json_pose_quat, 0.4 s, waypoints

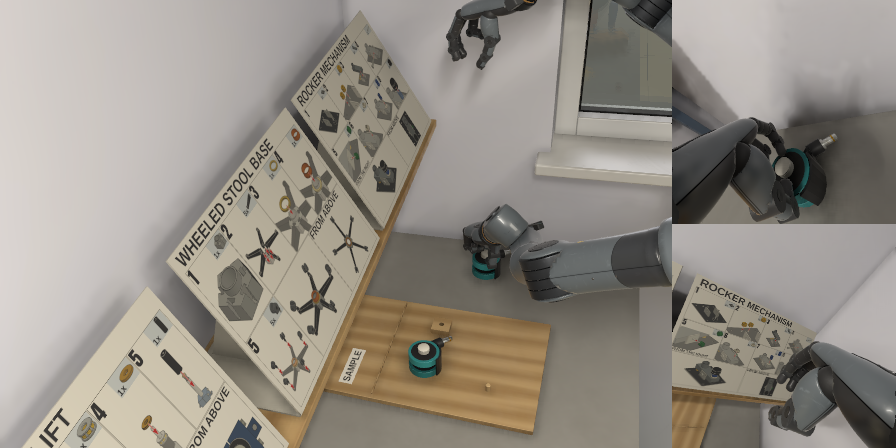R 583 -32 1380, 15 6 -99, 97 -20 14, 31, tips 17 23 123, 26 71 125, 6 70 124, -13 40 66. L 598 -158 805, 6 -6 -100, -78 62 -8, 19, tips 17 -22 106, 26 -71 109, 6 -44 68, -13 -41 61. Base. Camera 73 1160 1956, 47 -66 -59, -85 -52 -10
{"right": {"position": [0.583, -0.032, 1.380], "rotation": [0.026, 0.769, 0.634, 0.078], "gripper": 0.031, "thumb": [0.017, 0.023, 0.123], "index": [0.026, 0.071, 0.125], "middle": [0.006, 0.070, 0.124], "ring": [-0.013, 0.040, 0.066]}, "left": {"position": [0.598, -0.158, 0.805], "rotation": [0.013, -0.435, 0.900, -0.038], "gripper": 0.019, "thumb": [0.017, -0.022, 0.106], "index": [0.026, -0.071, 0.109], "middle": [0.006, -0.044, 0.068], "ring": [-0.013, -0.041, 0.061]}, "base": [0.000, 0.000, 0.000]}

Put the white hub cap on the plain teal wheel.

{"right": {"position": [0.584, -0.033, 1.379], "gripper": 0.032, "ring": [-0.013, 0.041, 0.066]}, "left": {"position": [0.598, -0.158, 0.815], "gripper": 0.021, "thumb": [0.017, -0.022, 0.107], "index": [0.026, -0.070, 0.107], "middle": [0.006, -0.044, 0.074], "ring": [-0.013, -0.040, 0.066]}, "base": [0.000, 0.000, 0.001]}
